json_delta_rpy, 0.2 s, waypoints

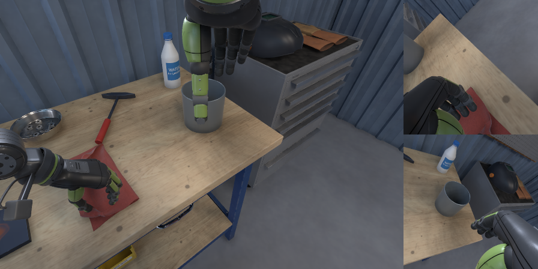R 358 43 347, 0 0 -100, 100 0 0, 96, tips 15 -12 123, 21 106 124, 4 106 125, -13 107 122, -28 104 102. L 318 282 46, -6 7 -100, -61 79 9, 34, tips 15 -22 124, 21 -71 125, 4 -71 125, -13 -71 121, -28 -72 109. Camera 103 14 502, 72 10 -69, 14 -99 0

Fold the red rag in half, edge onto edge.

{"right": {"position": {"x": 0.2, "y": 0.2, "z": -0.1}}, "left": {"position": {"x": 15.2, "y": 16.7, "z": 3.0}, "rotation": {"roll": 4.5, "pitch": 3.3, "yaw": 0.1}, "grip": 0.34, "thumb": {"thumb_x": 0.1, "thumb_y": -0.9, "thumb_z": -0.1}, "index": {"index_x": 0.0, "index_y": 0.0, "index_z": 0.2}, "middle": {"middle_x": 0.3, "middle_y": -0.4, "middle_z": -0.8}, "ring": {"ring_x": 0.0, "ring_y": -0.2, "ring_z": -0.1}, "little": {"little_x": -0.5, "little_y": 0.0, "little_z": 0.2}}}
